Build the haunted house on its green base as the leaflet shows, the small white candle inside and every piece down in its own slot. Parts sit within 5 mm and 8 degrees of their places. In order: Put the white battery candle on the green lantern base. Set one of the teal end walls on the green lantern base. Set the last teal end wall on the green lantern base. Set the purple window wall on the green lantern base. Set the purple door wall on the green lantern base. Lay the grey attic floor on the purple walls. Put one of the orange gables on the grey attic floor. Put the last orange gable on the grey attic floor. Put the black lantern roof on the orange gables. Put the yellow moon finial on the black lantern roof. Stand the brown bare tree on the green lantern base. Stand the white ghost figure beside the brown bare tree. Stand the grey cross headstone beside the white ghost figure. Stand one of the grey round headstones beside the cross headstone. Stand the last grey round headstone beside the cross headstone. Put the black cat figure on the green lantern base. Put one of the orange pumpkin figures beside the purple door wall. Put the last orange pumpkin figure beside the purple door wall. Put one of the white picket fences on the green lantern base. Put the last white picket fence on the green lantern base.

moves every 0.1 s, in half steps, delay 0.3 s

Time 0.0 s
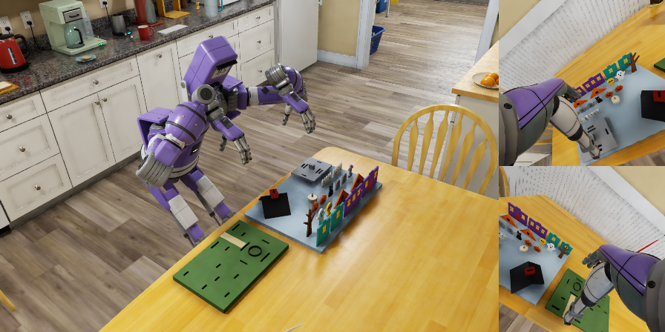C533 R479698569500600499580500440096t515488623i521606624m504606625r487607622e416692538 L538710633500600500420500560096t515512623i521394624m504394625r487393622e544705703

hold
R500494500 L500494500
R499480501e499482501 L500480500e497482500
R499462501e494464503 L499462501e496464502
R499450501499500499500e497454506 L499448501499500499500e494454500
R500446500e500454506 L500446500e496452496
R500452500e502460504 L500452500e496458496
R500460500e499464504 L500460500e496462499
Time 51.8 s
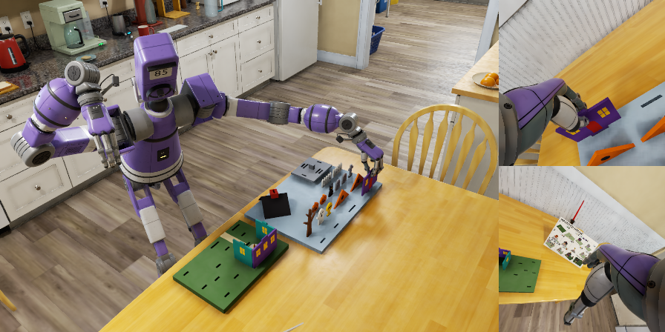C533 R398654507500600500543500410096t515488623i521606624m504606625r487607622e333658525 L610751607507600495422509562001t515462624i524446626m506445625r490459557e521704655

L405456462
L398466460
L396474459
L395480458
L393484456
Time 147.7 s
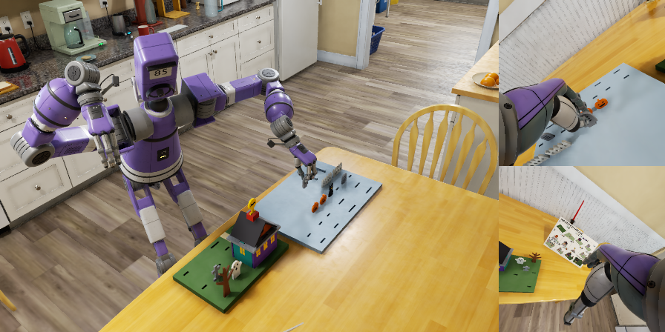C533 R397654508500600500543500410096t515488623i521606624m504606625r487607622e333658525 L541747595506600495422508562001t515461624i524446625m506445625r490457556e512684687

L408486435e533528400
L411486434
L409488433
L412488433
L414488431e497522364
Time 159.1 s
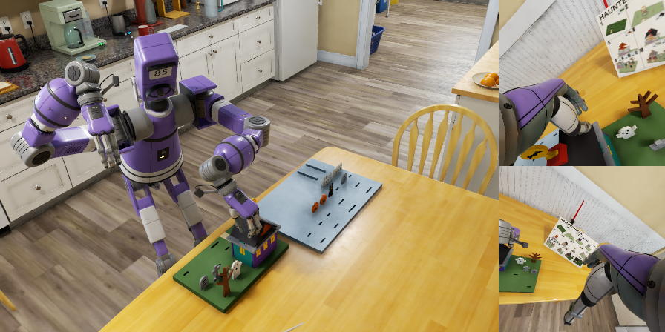C533 R397654507500600500543500410096t515488623i521606624m504606625r487607622e333658525 L487729504508600500420506560022t515471625i524435625m507434625r490460566e500688588

L584502569e550502581
L574516576499502501500e546510589
L564526581e541512595
L560530588
L556534590500500500500
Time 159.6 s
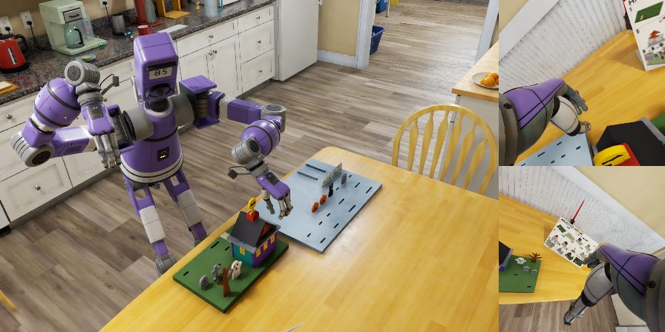C533 R398654508500600500543500410096t515488623i521606624m504606625r487607622e333658525 L514725521508600499420507560022t515471625i524435625m507434625r490460566e515686608

L555530588
L558528588
L559528590499500501500
L559526590
L562524589
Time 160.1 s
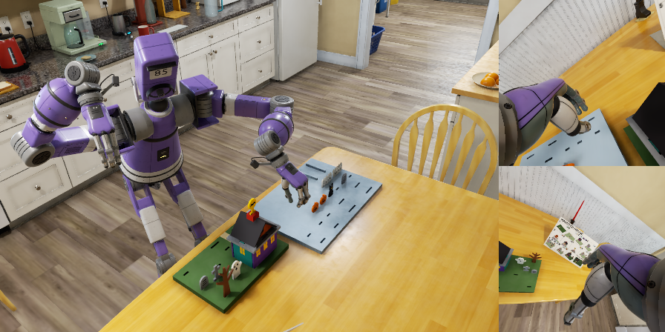C533 R398654508500600500543500410096t515488623i521606624m504606625r487607622e333658525 L529732542507600498421507561022t515471625i524435625m507434625r490460566e523690634

L563522588500502500500
L563522588
L562520587499500501500
L563520585
L565520586
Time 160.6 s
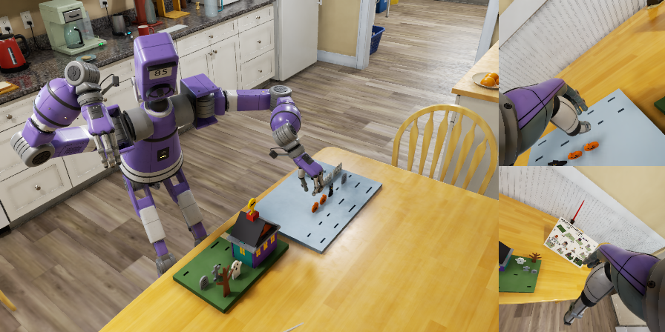C533 R397654508500600500543500410096t515488623i521606624m504606625r487607622e333658525 L546739568507600497422507562022t515471625i524435625m507434625r490460566e522691661

L563522585
L566524588499502499500
L564524584
L565526586
L564530584499500501500
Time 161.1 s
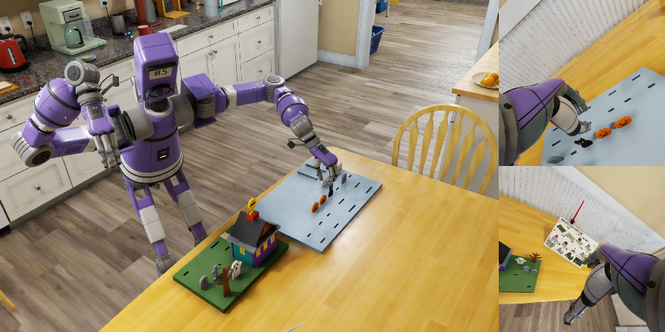C533 R397654508500600500543500410096t515488623i521606624m504606625r487607622e333658525 L562744589506600497422507562022t515471625i524435625m507434625r490460566e516687679

L561532581
L554536571
L545538558
L530544538
L516546521
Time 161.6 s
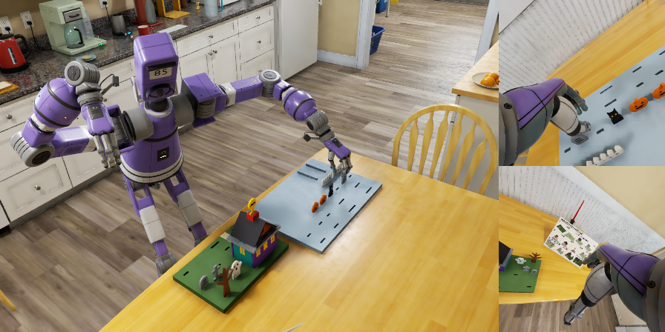C533 R397654508500600500543500410096t515488623i521606624m504606625r487607622e333658525 L580753614506600495422507563022t515471625i524435625m507434625r490460566e512685686

L506536508
L501524501
L500512500
hold
hold
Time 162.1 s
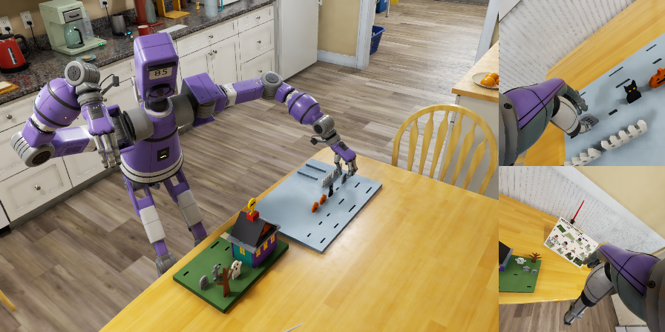C533 R398654508500600500543500410096t515488623i521606624m504606625r487607622e333658525 L587763623506600495422508563022t515471625i524435625m507434625r490460566e514687684

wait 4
Lt500493500i500505500m499506500
L500502500
Lt500493500i500505500m500506500
Lt500494500i500505500m500506500
Lt500494500i500505500m500506500
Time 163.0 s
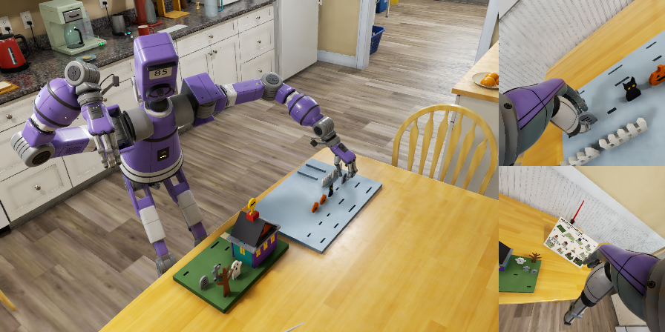C533 R397654508500600500543500410096t515488623i521606624m504606625r487607622e333658525 L587765623506600495422508562019t515470625i524436625m507436626r490460566e514688684

Lt500494500i500506500m500506500
Lt500498499i500506500m500501499
Lt500491497i499502499m500503498
Lt501485495i498504498m500505497r500500498
L500500500t502481493i498505497m499508496r500500497
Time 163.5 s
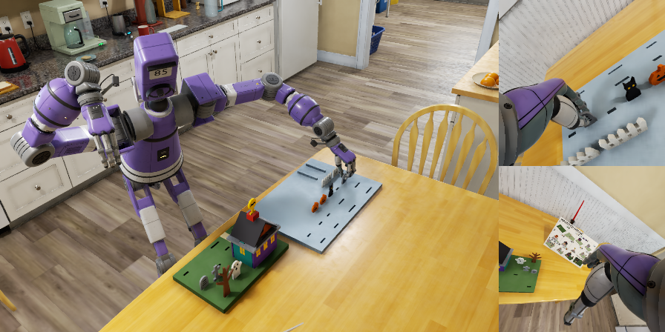C533 R397654508500600500543500410096t515488623i521606624m504606625r487607622e333658525 L587765623506600495422508562004t515462626i524443626m506444626r490460566e514688683

Li498507497
Lt502484494r500500497
Li498508497r500500497
hold
Lr500499497
